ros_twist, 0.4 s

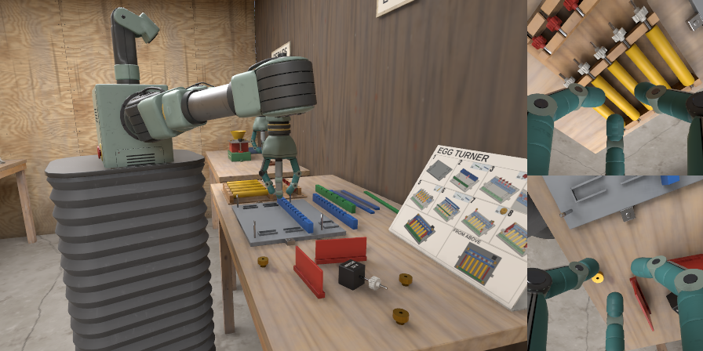R 340 -297 165, 0 0 -100, 43 -90 0, 37, tips 0 -26 146, 23 13 147, -23 13 147. L 580 236 195, 0 0 -100, -46 -89 0, 29, tips 0 29 144, 17 -10 142, -17 -10 142. Base. Camera -103 -1022 387, 47 86 -21, 88 -48 -2

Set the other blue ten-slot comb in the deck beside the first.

right_twist: {linear: {x: 0.000, y: 0.000, z: 0.000}, angular: {x: 0.00, y: 0.00, z: 0.00}}
right_gripper: {position: 0.036}
right_thumb: {thumb_x: 0.000, thumb_y: 0.000, thumb_z: 0.000}
right_index: {index_x: 0.000, index_y: 0.000, index_z: 0.000}
right_middle: {middle_x: 0.000, middle_y: 0.000, middle_z: 0.000}
left_twist: {linear: {x: 0.000, y: 0.000, z: 0.000}, angular: {x: 0.00, y: 0.00, z: 0.00}}
left_gripper: {position: 0.048}
left_thumb: {thumb_x: 0.000, thumb_y: 0.015, thumb_z: 0.008}
left_index: {index_x: 0.033, index_y: -0.021, index_z: 0.015}
left_middle: {middle_x: -0.033, middle_y: -0.021, middle_z: 0.015}
cmd_vel: {linear: {x: 0.000, y: 0.000}, angular: {z: 0.000}}
